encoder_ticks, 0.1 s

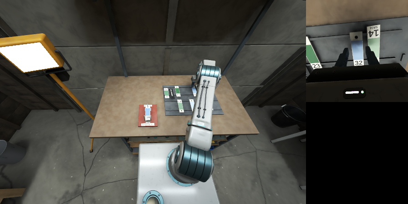R joints 20 71 -6 52 7 56 -25, 701 -260 57, 3 0 -100, -1 -100 0, 45. Torso joints 554. Base. Camera -3 148 796, 59 -2 -81, -3 -100 0
2274,2850,1984,2639,2128,2689,1763,45,554,0,0,2048

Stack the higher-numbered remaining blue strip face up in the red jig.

2270,2907,1985,2548,2126,2724,1771,45,554,0,0,2048
